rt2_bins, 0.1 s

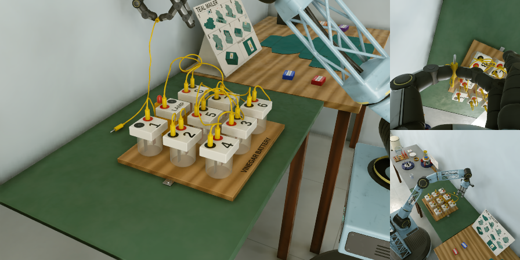R 813 -187 295, 0 0 -100, -97 -24 0, 4, tips 0 -16 157, 30 98 175, 0 11 160, -30 108 171. Base. Camera 215 894 598, 35 -80 -50, -92 -40 0

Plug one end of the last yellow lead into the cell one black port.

0 129 148 133 128 128 133 255 128 128 128 128 128 128 128 128 128 128 128 128 128 128 128
